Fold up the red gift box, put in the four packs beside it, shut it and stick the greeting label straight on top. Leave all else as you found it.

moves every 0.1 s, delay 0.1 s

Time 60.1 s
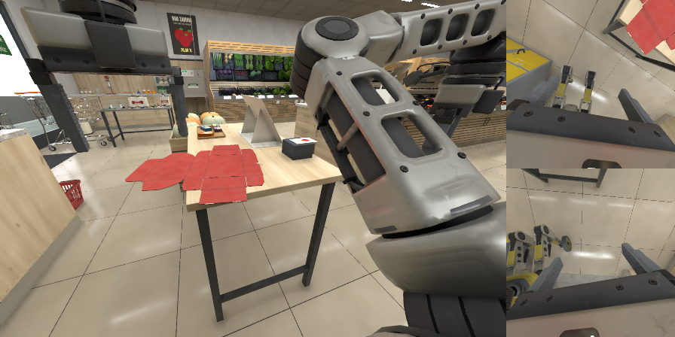C526 R594531328500600500581500559110e525491314 L459516304500600500581500558110e443476236 E464526

hold
R500498500 L500498500
R500493500e500493500 L500493500e500493500
R500486500e500485500 L500486500e500485500
R500480500e500480500 L500480500e500480500
R500475500e501478499 L500475500e501480501
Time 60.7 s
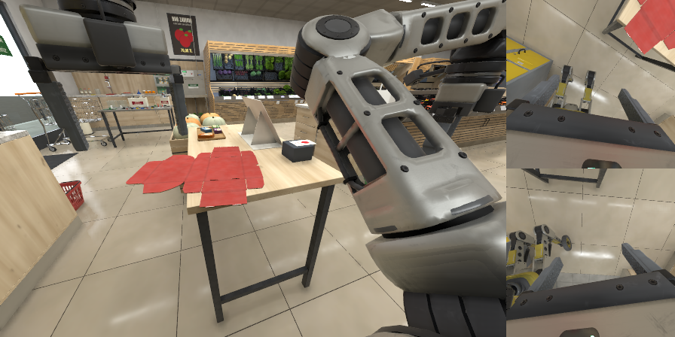C526 R594531328500600500581500559110e525492314 L459516304500600500581500558110e443477236 E464526

R500475500e501478499 L500475500e501480501
R500478500e500479500 L500478500e500480500
R500480500e500480500 L500480500e500479500
R500480500e500480500 L500480500e500479500
R500480500e500480500 L500480500e500479500
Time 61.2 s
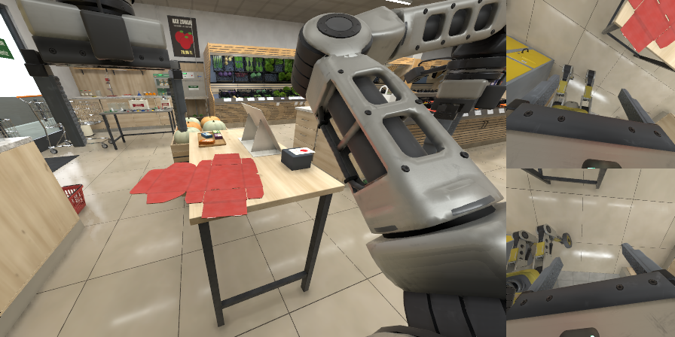C526 R594529328500600500581500559110e525492314 L459515304500600500581500558110e443478236 E464526

R500480500e500479500 L500480500e500479500
R500479500e500479500 L500479500e500479500
R500479500e500479500 L500479500e500479500
R500480500e500479500 L500480500e500479500
R500480500e500480500 L500480500e500479500
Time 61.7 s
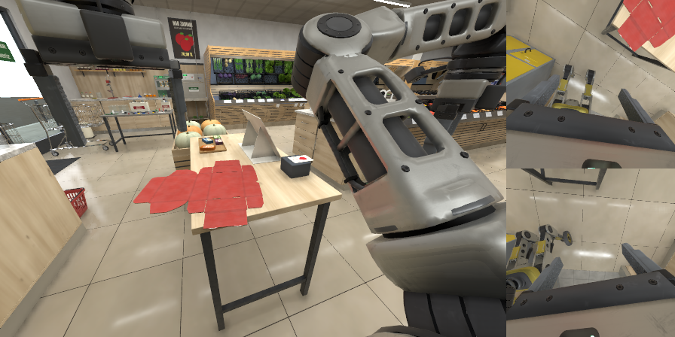C526 R594529328500600500581500559110e525492314 L459515304500600500581500558110e443477236 E464526

R500481500e499480500 L500481500e500479500
R500486500e499482501 L500485500e498479499
R500493500e499489501 L500493500e498486499
hold
hold
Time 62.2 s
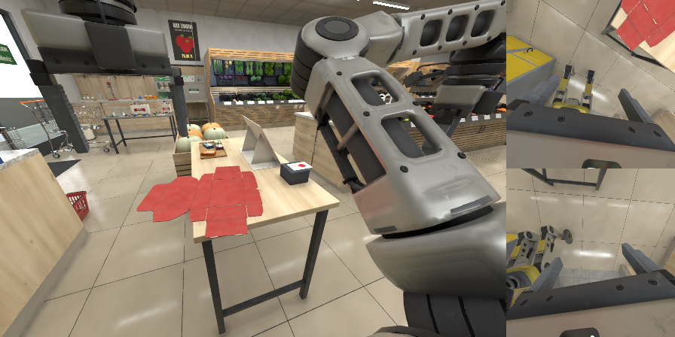C526 R594532328500600500581500559110e525491314 L459517304500600500581500558110e442476236 E464526

hold
hold
R500499500
E490502
E466508
E432516
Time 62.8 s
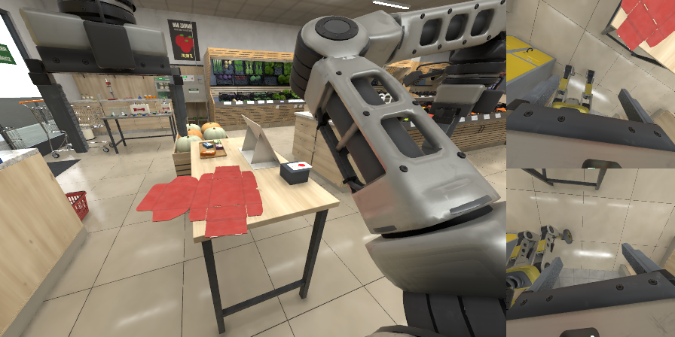C526 R593531329500600500581500559110e524491314 L459517304500600500581500559110e442476235 E463526

E401523
E382527
E382527
E399523
E431516
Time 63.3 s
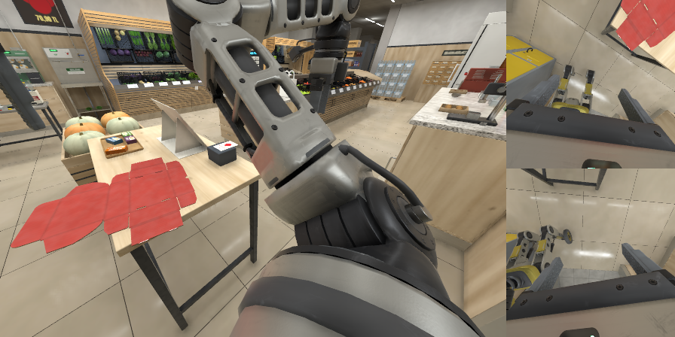C532 R533528361500600500544500590110e479488316 L426513277500600500544500590110e443473208 E436533

hold
hold
hold
hold
hold
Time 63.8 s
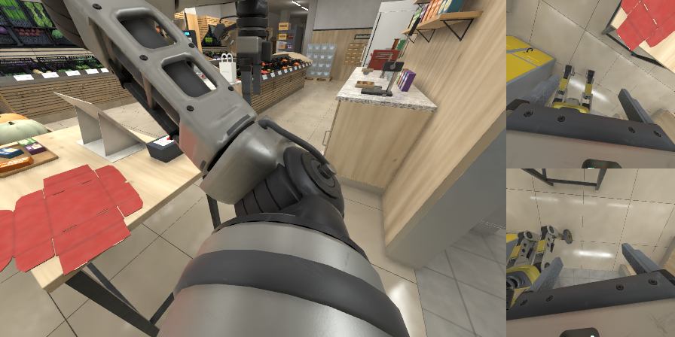C536 R500527366500600500521500598110e457487309 L415512258500600500521500598110e448472196 E422536

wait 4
R501501501501499499500
R503503503502499498500
R503503503503498498500
R504504504503498498500
R505504505503498497500
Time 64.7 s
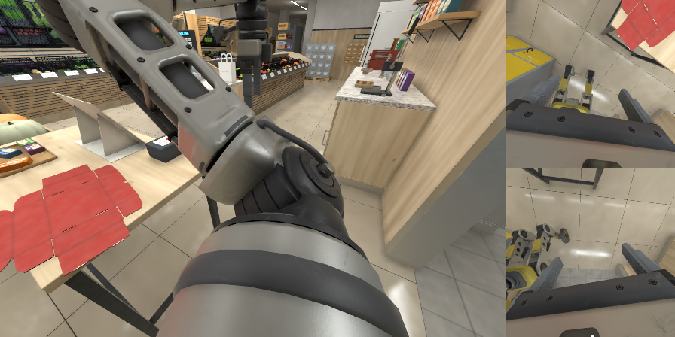C536 R501528367503600503519496598110e457487309 L415512258500600500521500598110e448472196 E422536

R507505505504497496500
R508505506505496495500e497501496
R509505507505496495500e497500496
R510506507506496494500e497502497
R511507507506496493500e495505497
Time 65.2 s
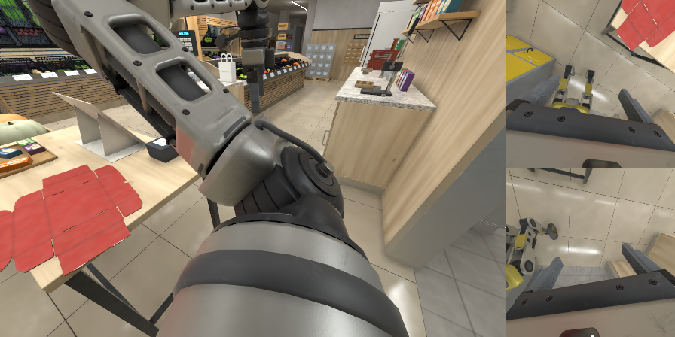C536 R505531370510599512512487598110e455489308 L415512258500600500521500598110e448472196 E422536

R512506508506495492500e495505497
R513505508507495491500e495505497
R515505508507495490500e494505496
R516504507507494489500
R517504507507494488500
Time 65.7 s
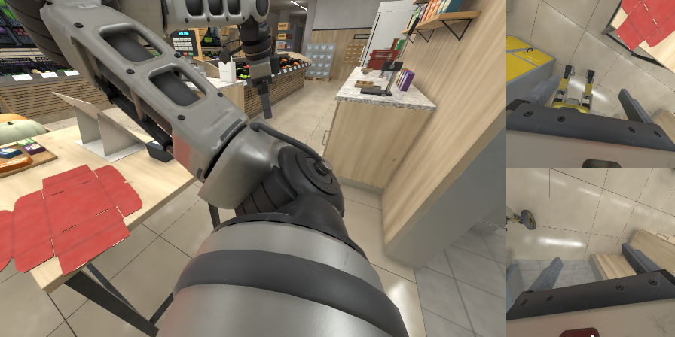C536 R512534374524594525500474597110e452491306 L415512258500600500521500598110e448472196 E422536

R519503507507494487500e494507496
R520501506507494486500e494506495
R521499504506495485500e494507495
R522498503506495483500e493508495
R523497503505494481500e493509495
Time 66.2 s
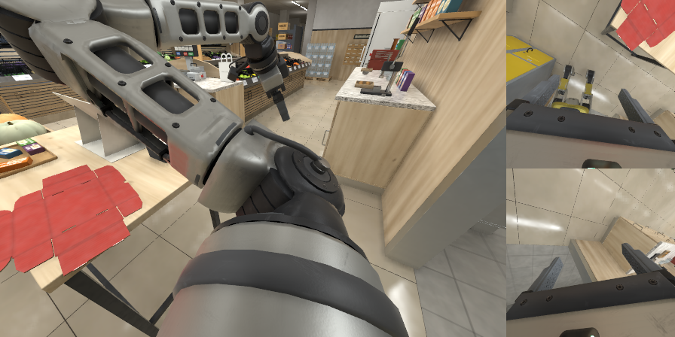C536 R523534377543581539482465592110e449494304 L415512258500600500521500598110e448472196 E422536

R523494501505494480500
R524492500504494479500
R524490500502494477500
R523489499501495475500
R522487499500495473500
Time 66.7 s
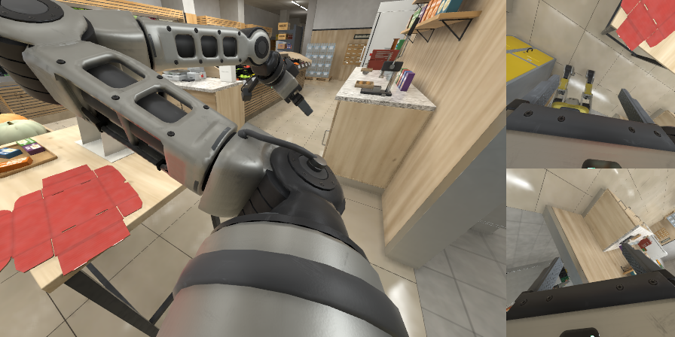C536 R535530378566557550458472586110e445499302 L415512258500600500521500598110e448472196 E422536

R521485499498495472500
R520484499496495470500
R518483499494496468500e497514507
R516482500491498467500
R514482500489500465500
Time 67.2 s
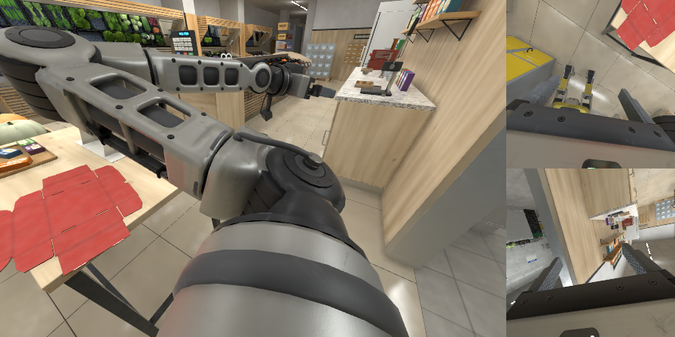C536 R546522377582519554444506583110e443505303 L415512258500600500521500598110e448472196 E422536

R512483500487502464500e501514514
R510483499486505464500e502515516
R508484497485508463500e504515518
R505486494484511463500e506515519
R503487491483515463500e506515519
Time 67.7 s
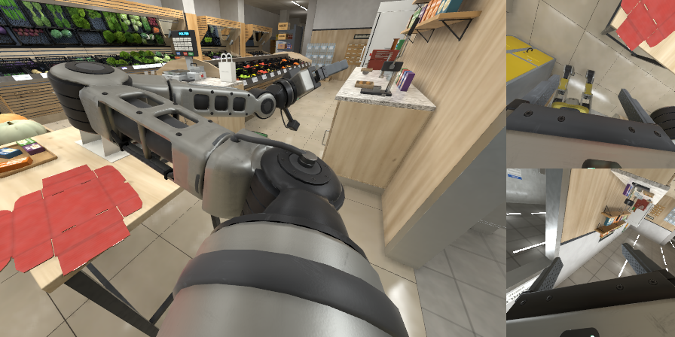C536 R551513376585476547473557577110e444513311 L415512258500600500521500598110e448472196 E422536

R500488487483519463500e507515519
R498488482484523463500e509515520
R494488478485527464500e510518519
R490486475487531463500e511521520
R485481472490534461500e512523521
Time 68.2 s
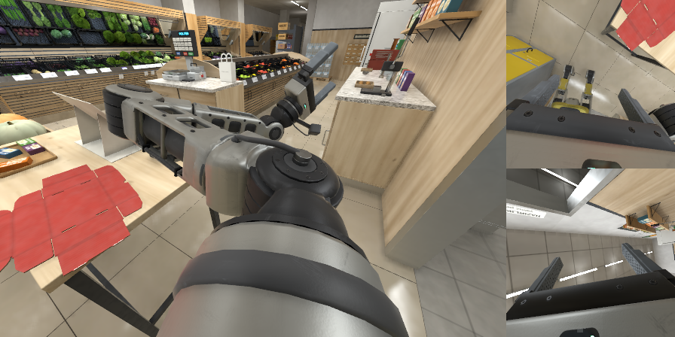C536 R550507367569434528547572551110e448521322 L415512258500600500521500598110e448472196 E422536

R478472470495535457500e517531524
R468460473502530454500e521540523
R459451481507518454500e525544521
R451449489508504456500e527542518 L500499500
R443452494506495458500e529539515 L500500500
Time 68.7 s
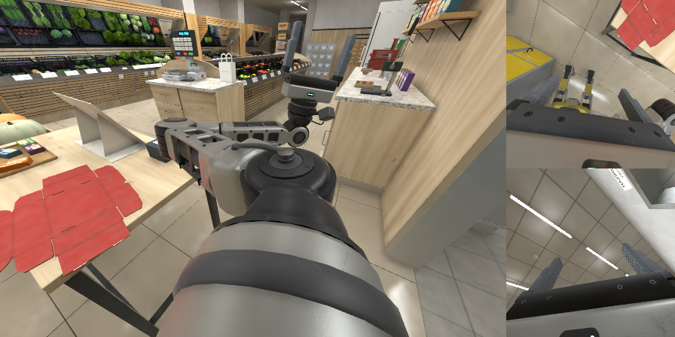C536 R534488354508400504599508512110e458540333 L415512258500600500521500598110e448472196 E422536

R433458496503490459500e530537512
R425468497500488459500e532532511
R417481498497488458500e533528510
R412494498494490458500e535525508
R409509498492491458500e536522507
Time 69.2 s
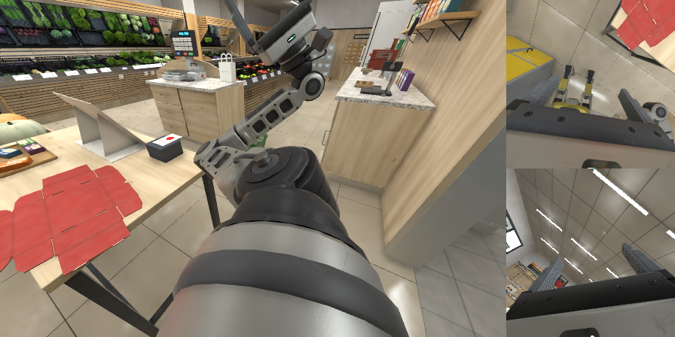C536 R495471352436423497573438528110e475558340 L415512258500600500521500598110e448472196 E422536

R409525498491492458500e536518506
R411541498490494457500e536514506
R415556497489496456500e536509506
R420572495488497455500e536505506
R430582490487498456500e531500505
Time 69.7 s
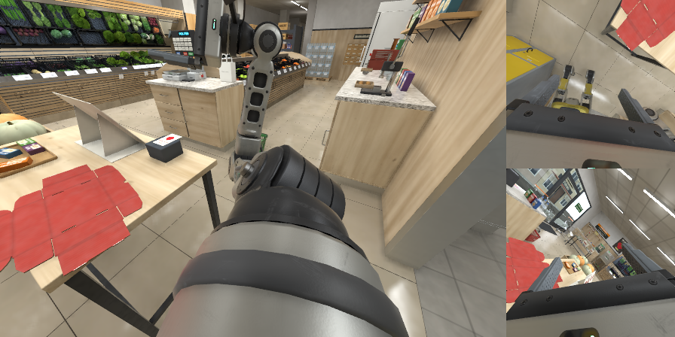C536 R448491351400492495505412547110e494566343 L415512258500600500521500598110e448472196 E422536

R444580484487499460500e524494506
R458567478488499467500e515488507
R469550474489498474500e504486507
R476534472490498480500e497484507
R481522470490499484500e491484506
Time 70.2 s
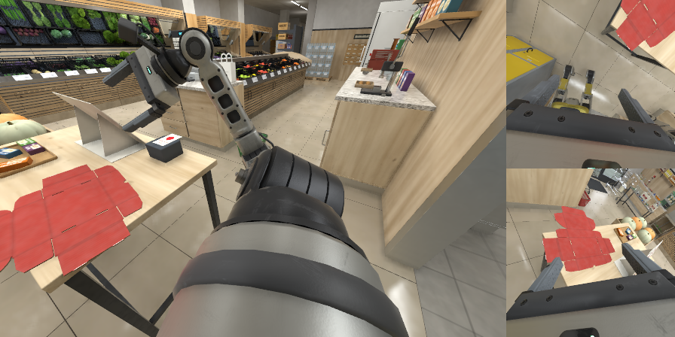C536 R424526341415550486453437563110e505563346 L415512258500600500521500598110e448472196 E422536

R485515470491500486500
R489511473492501488500
R492511476492502488500
R494512478493503488500e494483505
R496513481494505488500e497482505
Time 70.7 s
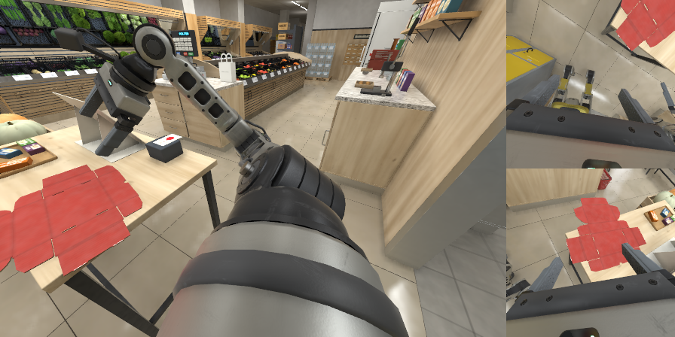C536 R417535326429568478442462571110e500555349 L415512258500600500521500598110e448472196 E422536

R498513485494506488500e497483504
R500514488494506488500e497484503
R502515491495507488500e499485503
R503516493496508488500e501485503
R504516495496509488500e502486503
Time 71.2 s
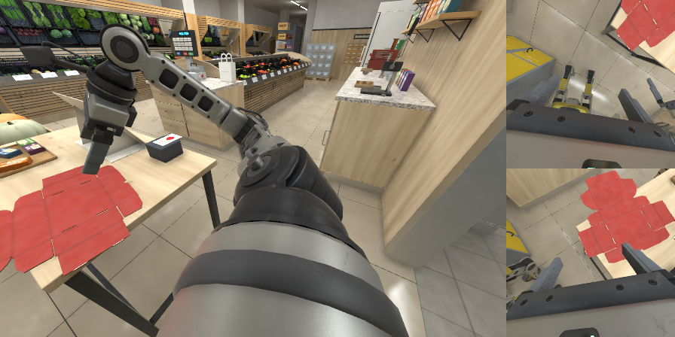C536 R417542320444580479445482581110e499546351 L415512258500600500521500598110e448472196 E422536

R505515497496510489500e502487502
R506515499496510489500e503487502
R507515500496510489500e504488502
R508515502497511490500e503490501
R508514503497511490500e503491501
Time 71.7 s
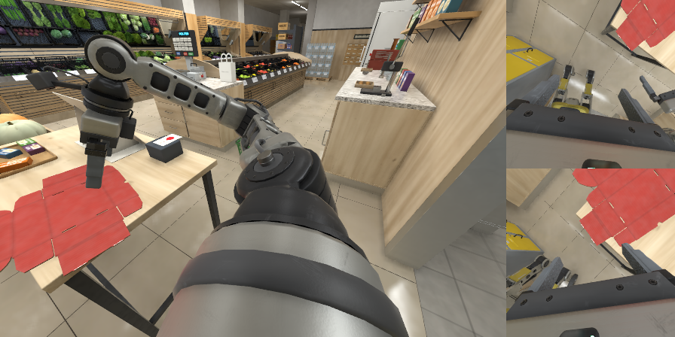C536 R420551318458589482459499591110e500539353 L415512258500600500521500598110e448472196 E422536

R509514504497511490500e506491502
R509513504497511491500e504491501
R509512504497511492500e506495501
R509512504498511492500e504495501
R509512505498510492500e504494501
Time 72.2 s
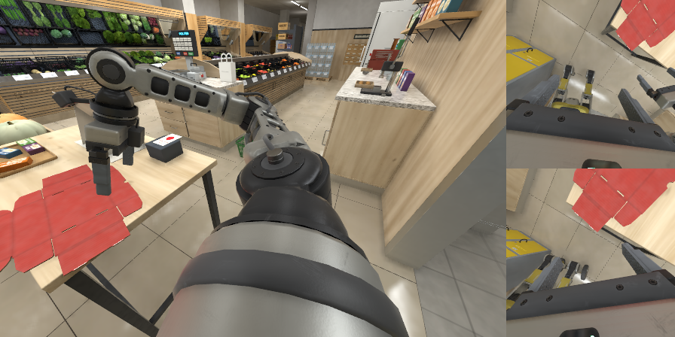C536 R424558320470594484479510597110e503535353 L415512258500600500521500598110e448472196 E422536

R509510505498510493500e505495501
R509509504498509494500e505496501
R508509504498509494500e505497501
R508509504498509494500e504497501
R507508504498508495500e504498501
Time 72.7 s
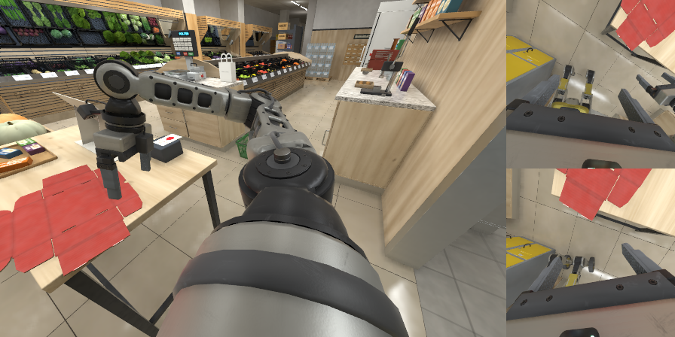C536 R429563323479597485499515599110e505532353 L415512258500600500521500598110e448472196 E422536

R507507503499507495500e504498501
R506507503499506496500e503497500
R506506502499506496500e504497500 Le500502500
R506505502499506496500
R504504502499505497500
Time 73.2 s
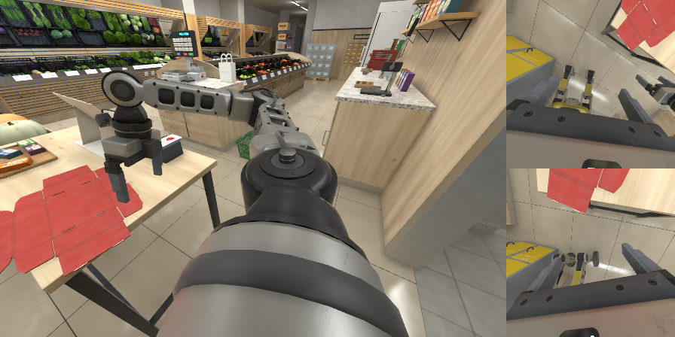C536 R433567324485598485513517598110e508531353 L415512258500600500521500598110e448471196 E422536

R504504502499503498500
R503503501499503498500
R502502501
R502502501500501499500
hold
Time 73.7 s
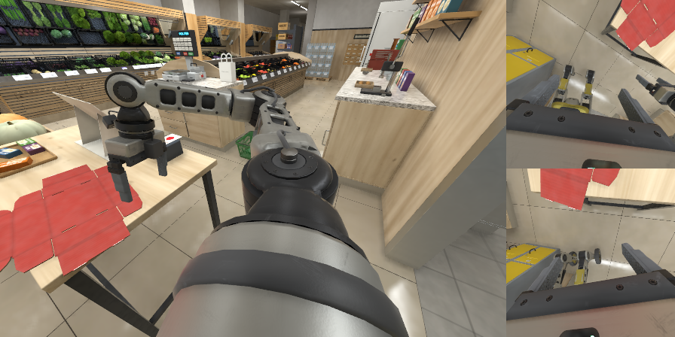C536 R434568325488598485519517597110e508531353 L415512258500600500521500598110e448472196 E422536

hold
hold
E508501
E529503
E559507
E591510
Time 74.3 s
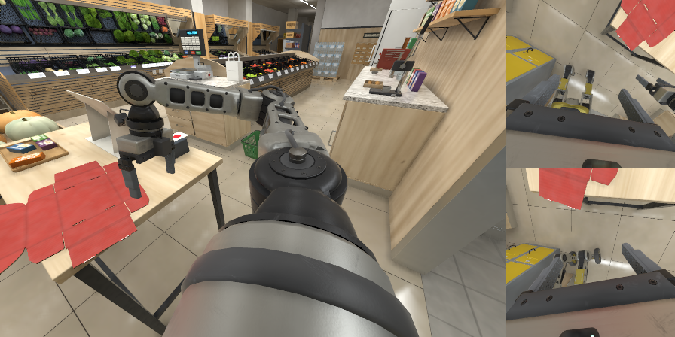C536 R441569329487598486525517595110e517531353 L417512263500600500527500596110e447472199 E425536

E620514
E641516
E653518
E655518
E647517
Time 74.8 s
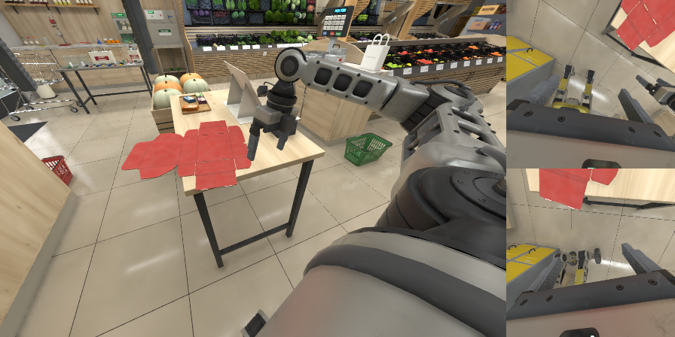C541 R520567344481598497579517559110e593529314 L460510307500600500582500558110e443470239 E464541

E629515
E602511
E568508
hold
hold
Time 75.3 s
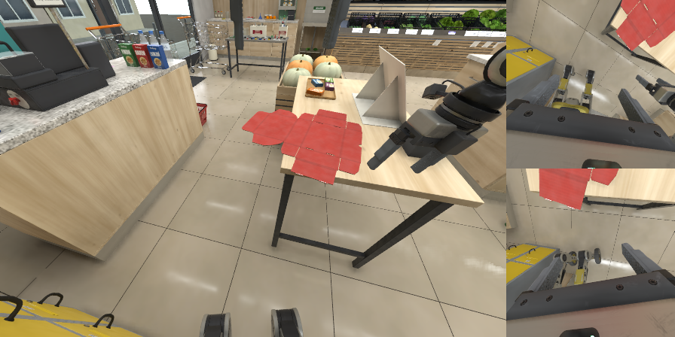C544 R582565313482598508598517505110e627527248 L512508316500600500600500503110e460468269 E498545

hold
hold
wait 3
B500500499
B502500495
B503500488
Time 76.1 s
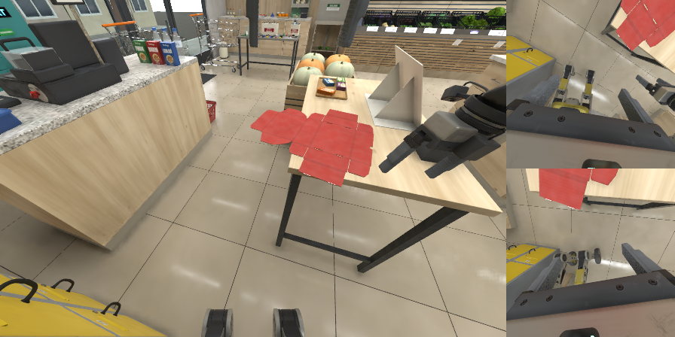C545 R585565311483598509598517502110e628527244 L515508316500600500600500499110e461468270 E500545

B505500482
R500500500 B507500476
R500500500500501500500 B509500470
B510500463
L501500500 B512499458
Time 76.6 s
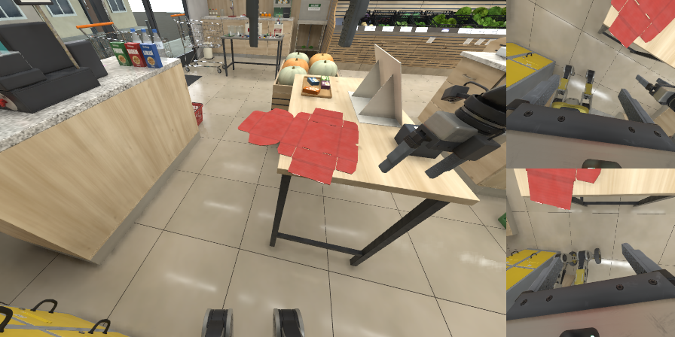C545 R585565311483598509599517501110e628527245 L515508316500600500600500499110e461468269 E500545

R501500499 B513499453
B515499448
B516499443
B517499438
L501500500 B518499434
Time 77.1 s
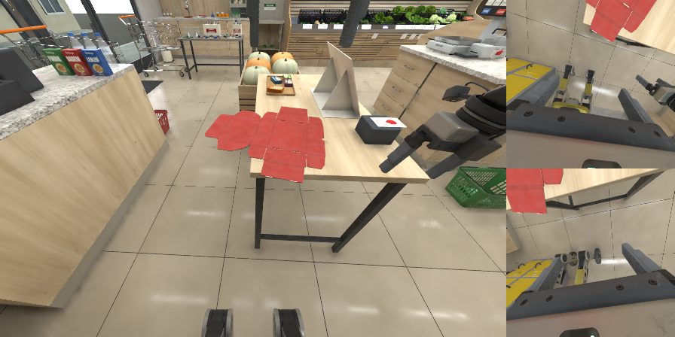C545 R585565310483598509599517501110e627527246 L515508316500600500600500499110e460468268 E500545

B519499430
B521499427
B522499423
B522498420
B523498418
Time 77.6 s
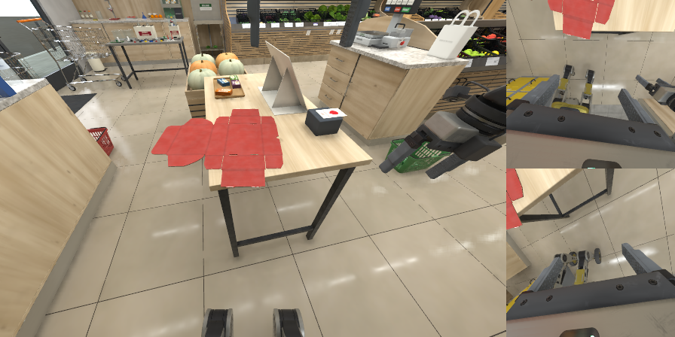C545 R585565310483598509599517501110e627527246 L516508316500600500600500499110e460468268 E500545

R501500499 B523498417
B524498415
B524498414
B524498414
B524498414
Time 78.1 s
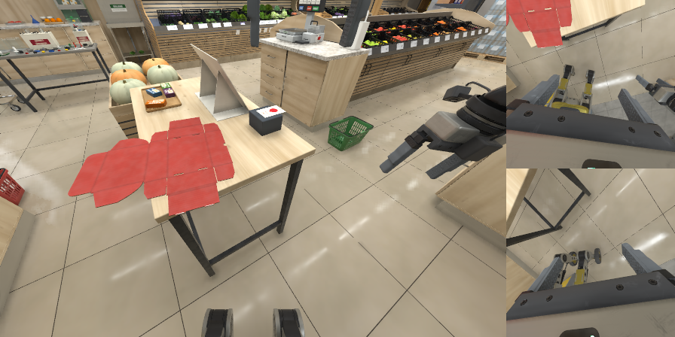C545 R585565310483598509598517501110e627527246 L516508316500600500600500499110e460468268 E500545

B524498414
B524498414
B523498416
B523499418
B522499420
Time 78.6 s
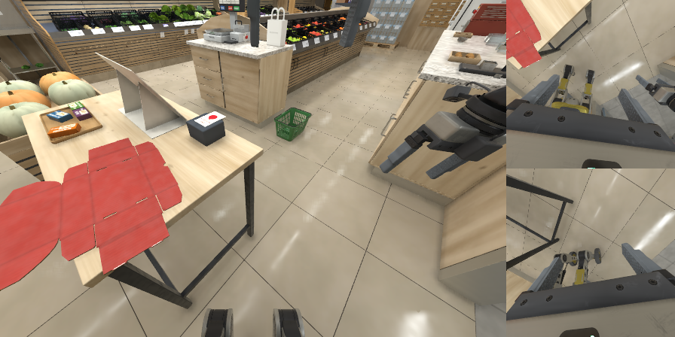C545 R585565310483598509598517501110e627527246 L516508316500600500600500499110e460468268 E500545

B522498422
B521498425
B520499429
B519499433
B518499437
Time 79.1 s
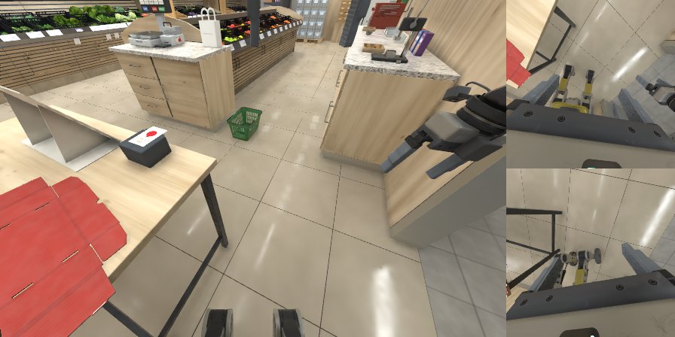C545 R585565310483598509598517501110e627527245 L516508316500600500600500499110e460468268 E500545

B516499441
B515499446
R499500500 B513499451
B512500457
B511500462
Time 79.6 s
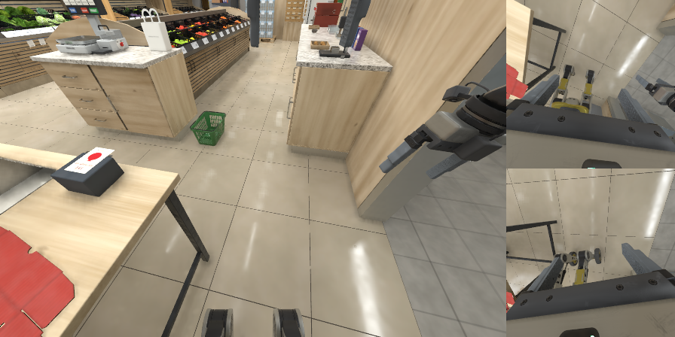C545 R585565310483598509598517501110e627527245 L516508316500600500600500499110e461468269 E500545

L499500500 B509500468
B507500474
B505500480
R499499500 B504500486
R499500501 L499500500 B502500492
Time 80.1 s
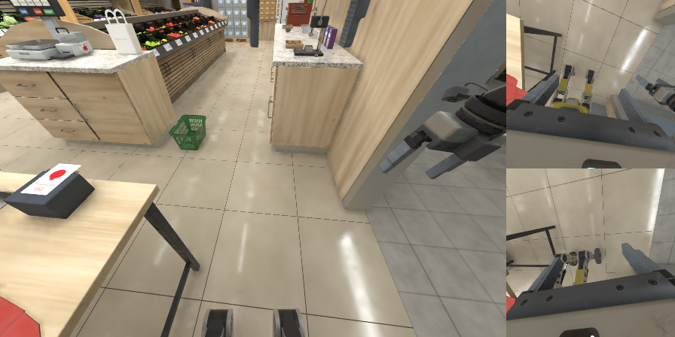C545 R585565310483598509598517501110e628527244 L515508316500600500600500499110e461468270 E500545

B502500498
B506500500
B512500500
B519500500
B525500500
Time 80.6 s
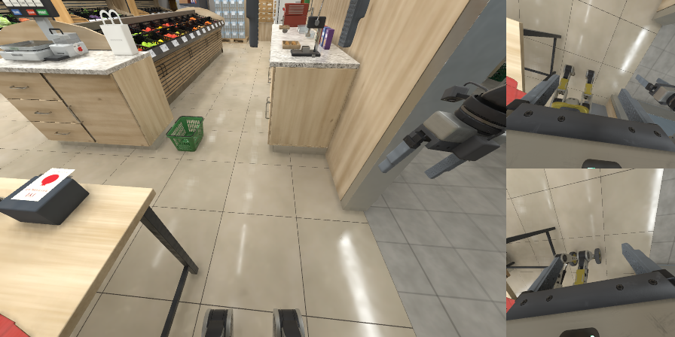C545 R585565311483598509598517501110e628527243 L515508316500600500600500499110e461468269 E500545

B532500500
B538500500
R500500501 B544500500
B549500500
B554500500
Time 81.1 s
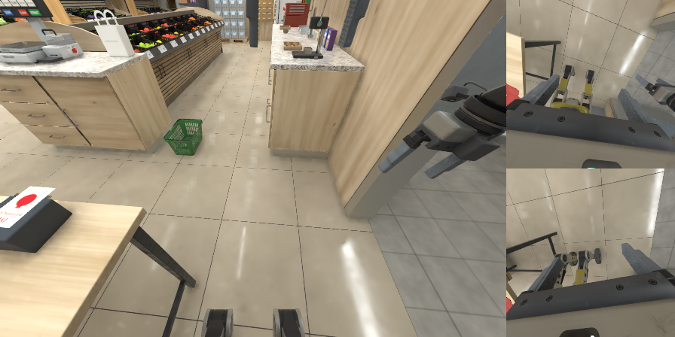C545 R585565311483598509599517501110e628527241 L515508316500600500600500499110e461468268 E500545

B558500500
B562500499
B565500499
B568500500
B571500500
